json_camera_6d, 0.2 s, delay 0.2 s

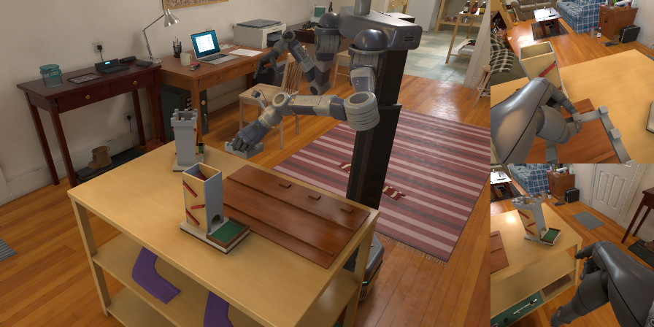R 107 -440 1838, 2 100 -9, -100 1 -2, 72, tips 15 -12 123, 15 106 124, 6 44 74, -10 40 66, -21 39 59. L -30 -60 1365, -42 58 70, 63 -37 69, 2, tips 15 -34 124, 16 -56 125, 7 -45 63, -10 -43 56, -22 -42 51. Base. Camera 839, 0 -87 -50
{"right": {"position": [0.107, -0.440, 1.838], "rotation": [0.021, -0.088, -0.996, -1.000, 0.015, -0.022], "gripper": 0.072, "thumb": [0.015, -0.012, 0.123], "index": [0.015, 0.106, 0.124], "middle": [0.006, 0.044, 0.074], "ring": [-0.010, 0.040, 0.066], "little": [-0.021, 0.039, 0.059]}, "left": {"position": [-0.030, -0.060, 1.365], "rotation": [-0.656, -0.726, 0.207, 0.626, -0.370, 0.686], "gripper": 0.002, "thumb": [0.015, -0.034, 0.124], "index": [0.016, -0.056, 0.125], "middle": [0.007, -0.045, 0.063], "ring": [-0.010, -0.043, 0.056], "little": [-0.022, -0.042, 0.051]}, "base": [0.000, 0.000, 0.000]}

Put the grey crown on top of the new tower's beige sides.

{"right": {"position": [0.107, -0.440, 1.838], "rotation": [0.021, -0.087, -0.996, -1.000, 0.014, -0.023], "gripper": 0.072, "thumb": [0.015, -0.012, 0.123], "index": [0.015, 0.106, 0.124], "middle": [0.006, 0.044, 0.073], "ring": [-0.010, 0.040, 0.066], "little": [-0.021, 0.040, 0.059]}, "left": {"position": [-0.071, -0.061, 1.276], "rotation": [-0.652, -0.731, 0.203, 0.617, -0.355, 0.703], "gripper": 0.000, "thumb": [0.018, -0.058, 0.114], "index": [0.021, -0.032, 0.115], "middle": [0.007, -0.045, 0.063], "ring": [-0.010, -0.042, 0.056], "little": [-0.021, -0.041, 0.051]}, "base": [0.000, 0.000, 0.000]}
